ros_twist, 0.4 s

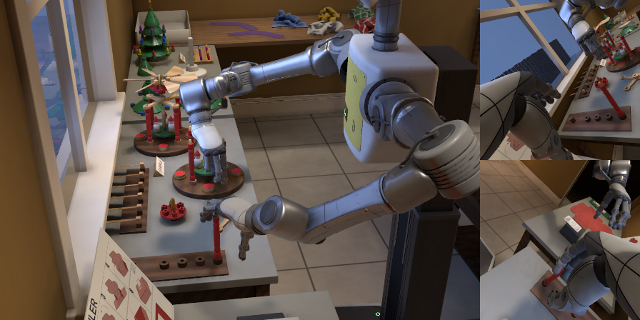R 504 26 230, -1 -1 -100, -34 94 0, 30, tips 15 27 135, 26 74 135, 6 73 135, -11 44 71. L 473 352 252, 27 -32 -91, -58 70 -42, 104, tips 9 10 133, 25 -112 135, 6 -113 135, -11 -113 131. Base. Camera 468 1440 1015, -2 -89 -47, -100 3 -2

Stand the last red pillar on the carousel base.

right_twist: {linear: {x: 0.010, y: 0.216, z: -0.050}, angular: {x: 0.00, y: -0.01, z: 0.55}}
right_gripper: {position: 0.030}
right_thumb: {thumb_x: 0.000, thumb_y: 0.000, thumb_z: 0.000}
right_index: {index_x: 0.000, index_y: 0.000, index_z: 0.000}
right_middle: {middle_x: 0.000, middle_y: 0.000, middle_z: 0.000}
right_ring: {ring_x: 0.000, ring_y: 0.000, ring_z: 0.000}
left_twist: {linear: {x: 0.000, y: 0.000, z: 0.000}, angular: {x: 0.00, y: 0.00, z: 0.00}}
left_gripper: {position: 0.104}
left_thumb: {thumb_x: 0.000, thumb_y: 0.000, thumb_z: 0.000}
left_index: {index_x: 0.000, index_y: 0.000, index_z: 0.000}
left_middle: {middle_x: 0.000, middle_y: 0.000, middle_z: 0.000}
left_ring: {ring_x: 0.000, ring_y: 0.000, ring_z: 0.000}
cmd_vel: {linear: {x: 0.000, y: 0.000}, angular: {z: 0.000}}
